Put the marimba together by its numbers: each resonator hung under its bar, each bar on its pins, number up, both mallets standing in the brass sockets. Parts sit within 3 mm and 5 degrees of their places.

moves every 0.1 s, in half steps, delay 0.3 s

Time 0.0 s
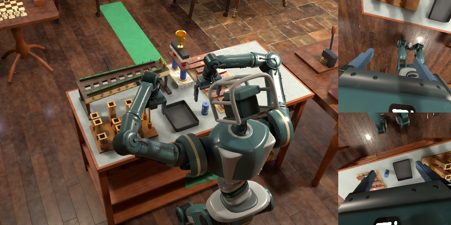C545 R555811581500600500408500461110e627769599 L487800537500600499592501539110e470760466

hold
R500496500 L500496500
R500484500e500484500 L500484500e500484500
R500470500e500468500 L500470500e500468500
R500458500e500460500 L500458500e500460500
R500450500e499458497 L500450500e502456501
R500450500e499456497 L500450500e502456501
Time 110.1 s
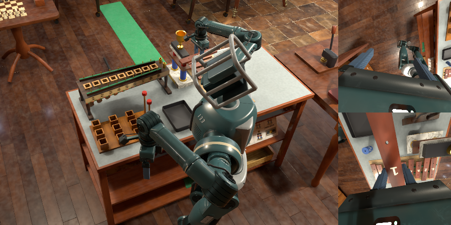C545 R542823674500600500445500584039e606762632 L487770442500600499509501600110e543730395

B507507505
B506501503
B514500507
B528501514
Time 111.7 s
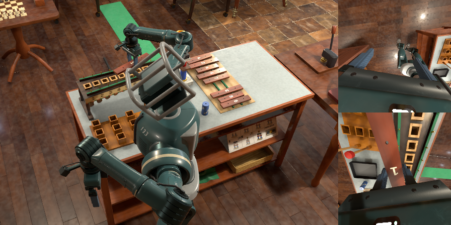C545 R458823659501600500431500572039e527762628 L447770421501600500490501600110e511730383

hold
hold
hold
hold
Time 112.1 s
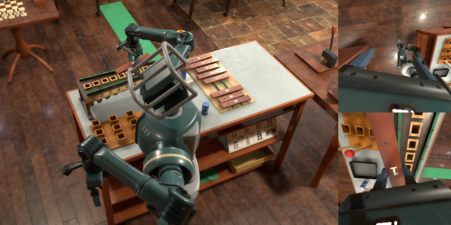C545 R460823659500600500431500572039e528762628 L449770421500600499491501600110e512730383

hold
R482494495500490500500
R460490491500476500500
R435500486500464500500
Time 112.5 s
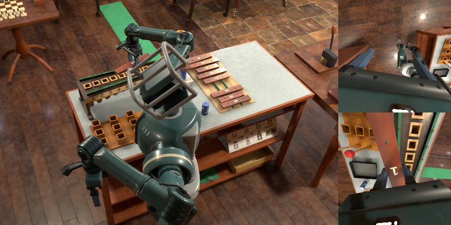C545 R459823659500600500431500572039e528762628 L449770421500600499491501600110e512730383

R415512481500454500500
R404520476500450500500
R404522476502448501500
R404522476502448501500
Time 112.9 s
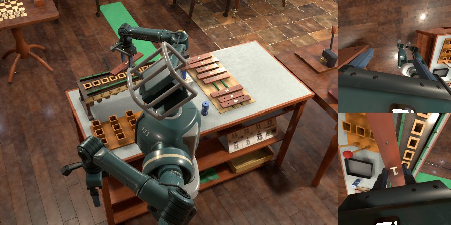C545 R443824656500600500412501547039e517765632 L449770421500600499491501600110e512730383

R403522478500448500500
R403524478500448500500
R403524478501448503500
R404524476501448503500
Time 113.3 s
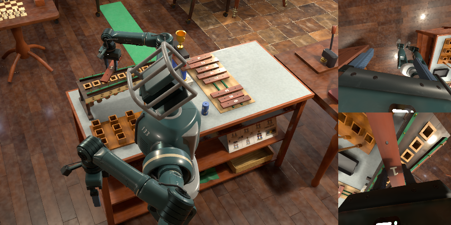C545 R424829651501600500401501514039e498772636 L449770421500600499491501600110e512730383

R406524477500450500500
R417530481500454500500
R433534485501460503500e436518478
R462536492501474503500
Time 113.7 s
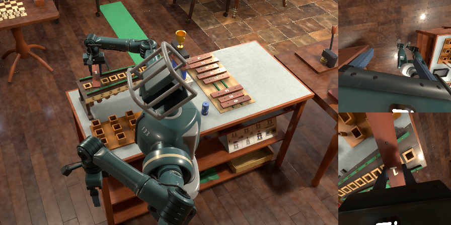C545 R403834646501600499404501474039e477781633 L449770421500600499491501600110e512730383

R488530498502488501500
R500520500
hold
hold
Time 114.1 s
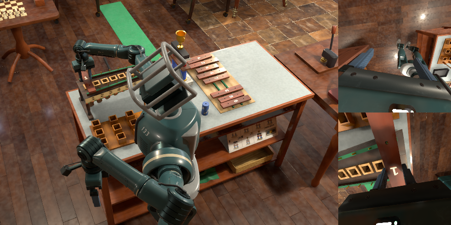C545 R394842644500600500411500454039e467785630 L449770421500600499491501600110e512730383

hold
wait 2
R503506503
R504512506499502502500
R502514505
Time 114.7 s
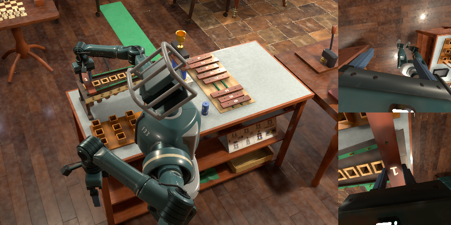C545 R394843644500600500411500454039e467785630 L449770421500600499491501600110e512730383

R501512503
R500512500
R500514500
R500516500
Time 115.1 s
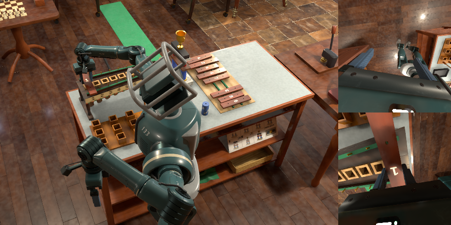C545 R394846645500600500411500455039e468785630 L449770421500600499491501600110e512730383

R500516500
R500512500
R500508500
R500504500
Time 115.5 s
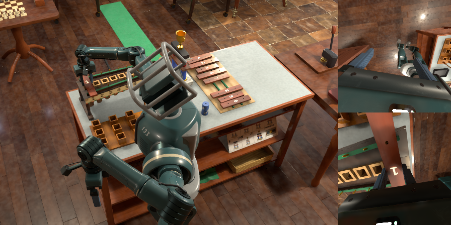C545 R394850645500600500411500455039e468786630 L449770421500600499491501600110e512730383

hold
hold
R500500500500500500510
R500500500500500500503
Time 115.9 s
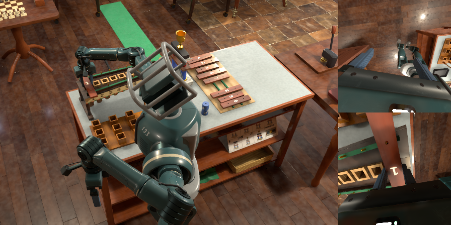C545 R394851645500600500411500455039e468787630 L449770421500600499491501600110e512730383

hold
hold
R500496500
R500474500
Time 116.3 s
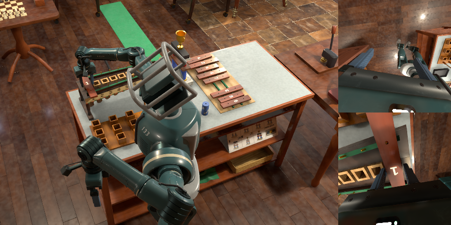C545 R394851645500600500411500455042e468787630 L449770421500600499491501600110e512730383

R500448500
R503420499500510500500
R506398500500520500503
R518394505498534499500
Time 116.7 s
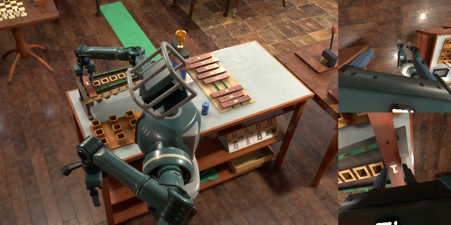C545 R394845645500600500411500455042e468785630 L449770421500600499491501600110e512730383

R531398508499546497500
R549406512501550498500
R562416517500550500500
R574426520498550499500
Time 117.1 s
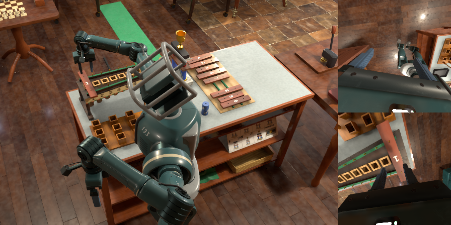C545 R399819646500600500401500483045e471780631 L449770421500600499491501600110e512730383

R578434519498550499500
R562454517501538498500
R546472515501526498500
R536480514498522499500
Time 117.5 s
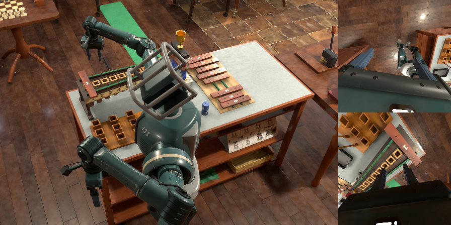C545 R413805650499600500401499517045e483776635 L449770421500600499491501600110e512730383

R536480514498520499500
R540478519500522500500e529488502
R557470535500534500500e544474502 Le501498498
R574466554501546498500e554462499
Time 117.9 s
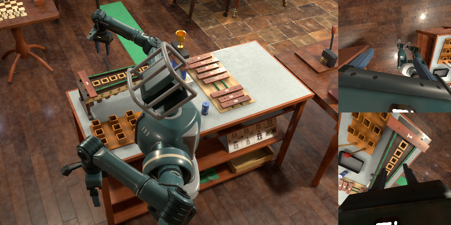C545 R423799653500600500406500535045e489775636 L449770421500600499491501600110e512730383

R574470569501550498500e546458496
R566478579500550500500e537456493
R556490588500550500500e518454492
R550496594500550500500e499458491
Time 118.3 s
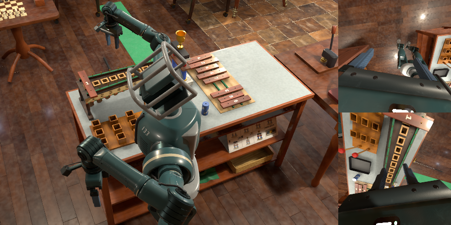C545 R437792664500600500422500563045e500768635 L449770421500600499491501600110e512730383

R544504592500548500500e482460491
R537510583500542500500e469468490
R525516557502530501500e476484495
R515520529503518499500
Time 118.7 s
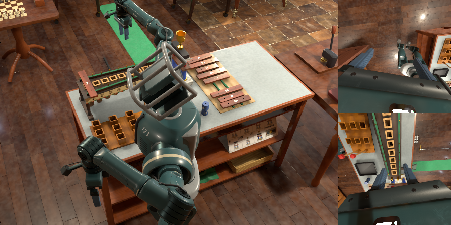C545 R449791684500600499452501588045e500758634 L449770421500600499491501600110e512730383

R506514513503508499500
hold
R498500499500500500500
R498500499
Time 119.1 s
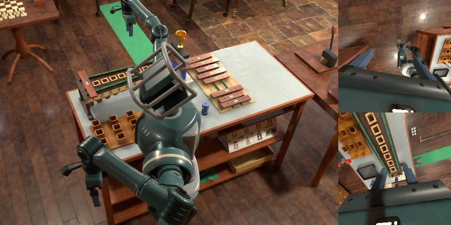C545 R453794692500600500467500594045e496757633 L449770421500600499491501600110e512730383

hold
hold
B499500500
B493499501
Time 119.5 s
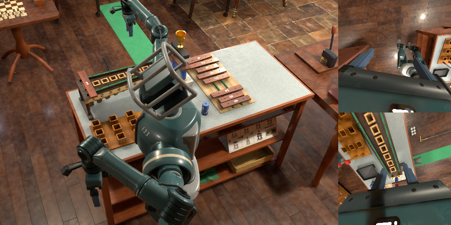C545 R453795692500600500467500594045e496757633 L449770421500600499491501600110e512730383

B483497502
B471495503
B460493504
B452491505
B446490506
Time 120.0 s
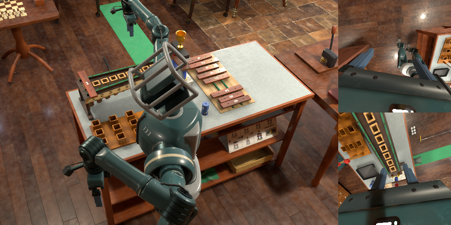C545 R457795693501600500466500594045e502757635 L453770422501600499490501600110e519730385

R502500501 B441490507
B437489507
B437489507
B439489507
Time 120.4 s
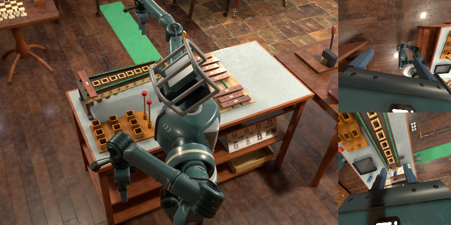C545 R476795699501600500465500594045e523757641 L477770427501600499488501599110e545730392

B442490506
B448491506
B455492505
B464494504
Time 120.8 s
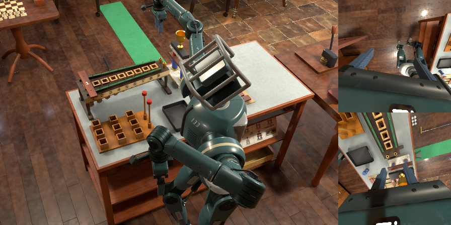C545 R499795705500600500463500593045e547757649 L506770434500600499486501599110e574730400

B474496503
B486497502
B494498500
B493496500
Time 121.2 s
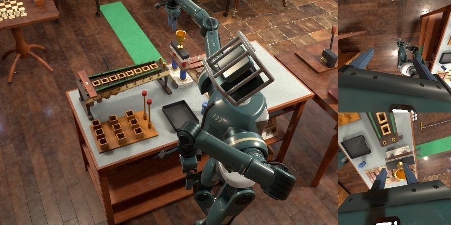C545 R515795710500600500461500592045e562757653 L526770439500600499485501599110e592730405

B483492502
B472487503
B462482504
B454478505
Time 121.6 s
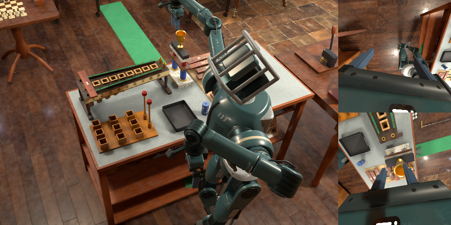C545 R517795711501600500461500592045e566757656 L529770440501600500485501599110e596730408

B449475506
B445473506
B443472506
B443472506
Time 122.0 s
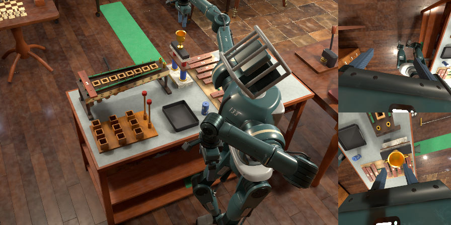C545 R532795722501600500460500592045e581757668 L547770451501600499483501599110e616730420

B445473506
B448474505
B453477505
B461481504
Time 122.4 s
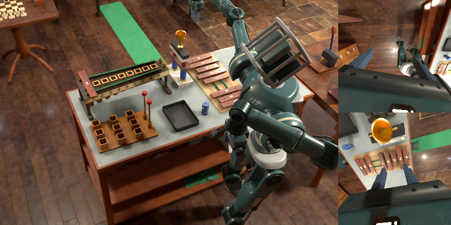C545 R551795737500600500458500591045e602757684 L572770467500600499481501598110e641730437

B470485503
B479490502
B489495502
hold
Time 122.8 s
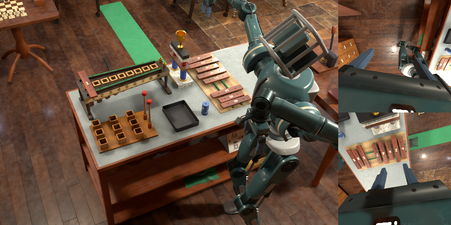C545 R567795749500600500457500590045e616757696 L591770479500600499480501598110e658730449

hold
hold
hold
hold
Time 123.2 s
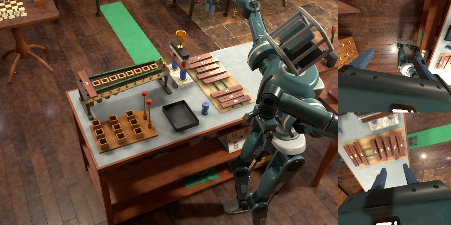C545 R569795752500600500456500590045e618757697 L594770481500600499480501598110e661730451

hold
hold
L500502500
R500510500e500510500 L500510500e500510500
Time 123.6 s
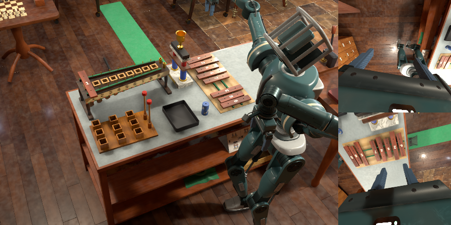C545 R569795751500600500456500590045e618757697 L594770481500600499480501598110e661730451

R500526500e500526500 L500526500e500526500
R500542500e502540501 L500540500e500538500
R500548500e504544501 L500546500e501544498
R500544500e502542501 L500544500e501542498
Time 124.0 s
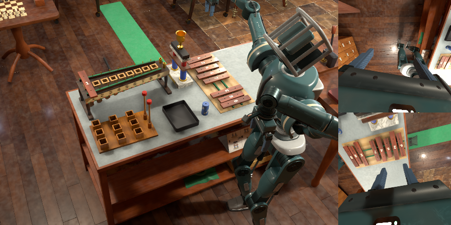C545 R569797751500600500456500590045e618759697 L594773481500600499480501598110e661733451

R500534500e498536499 L500534500e499538502
R500518500e496524499 L500520500e499526504
hold
hold
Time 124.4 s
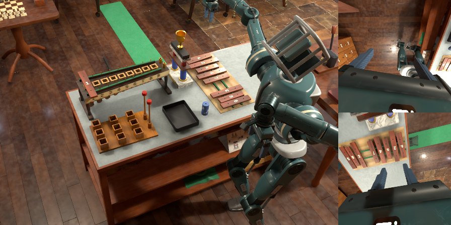C545 R569807752500600500456500590045e618769697 L594782481500600499480501598110e661742451

hold
hold
R500506500 L500500500
R500526500
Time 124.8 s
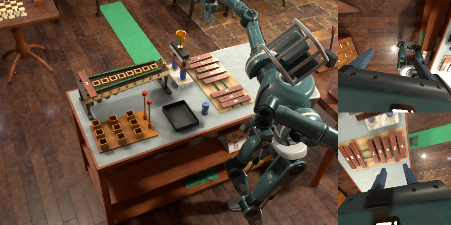C545 R569807752500600500456500590045e618770697 L594783481500600499480501598110e661743451

R500552500
R500582500
R500606500
R500616500
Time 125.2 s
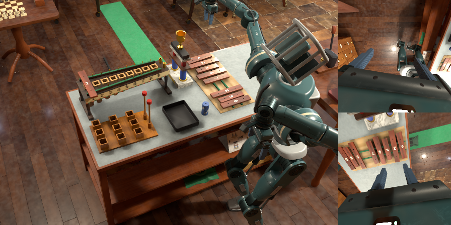C545 R569813751500600500456500590045e620772698 L594783481500600499480501598110e661743451

R501618498500502500500
R501620498
R500620500
R500618500
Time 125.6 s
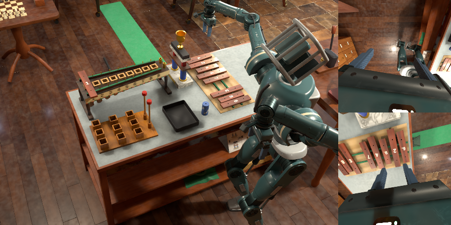C545 R569838751500600500457500590045e623777700 L594783481500600499480501598110e661743451

R502616501
R502612501
R500602500
R500574500502500501500
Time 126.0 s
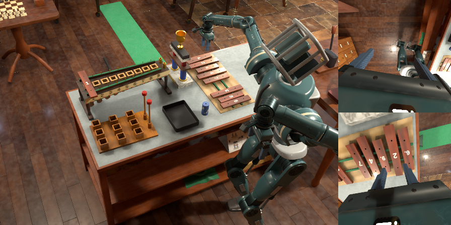C545 R569865751500600499457501590045e618784700 L594783481500600499480501598110e661743451

R500544500
R500520500
hold
hold
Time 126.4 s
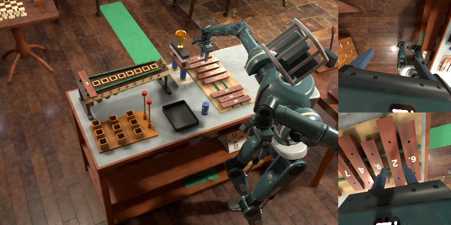C545 R570882751500600500457500590045e611792699 L594783481500600499480501598110e661743451

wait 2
R498516499
R497532501
R498530499
R500520500500502500500
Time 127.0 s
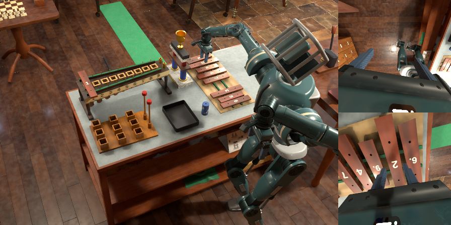C545 R569883751500600500457500590045e610793699 L594783481500600499480501598110e661743451

R500518500
R500520500500500500500
R499516502
R499512502
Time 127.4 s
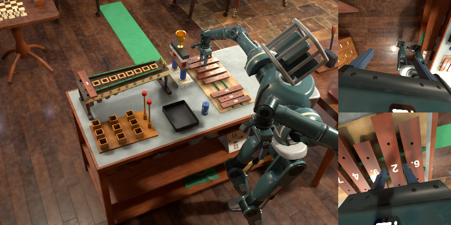C545 R569890751500600500458500591045e607797698 L594783481500600499480501598110e661743451

hold
hold
hold
R500500500500500500486
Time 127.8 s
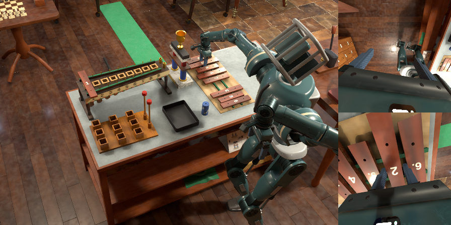C545 R569893751500600500458500591045e605800697 L594783481500600499480501598110e661743451

hold
R500498500500498500500
hold
hold
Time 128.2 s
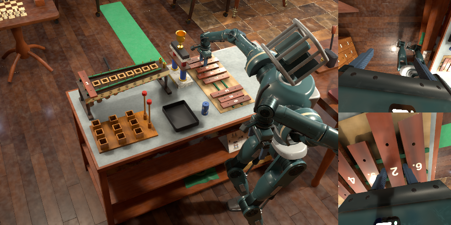C545 R569893751500600500457500590040e605800697 L594783481500600499480501598110e661743451

R500500500
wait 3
R500470500
R501438498500498500500
R503406499500482500500
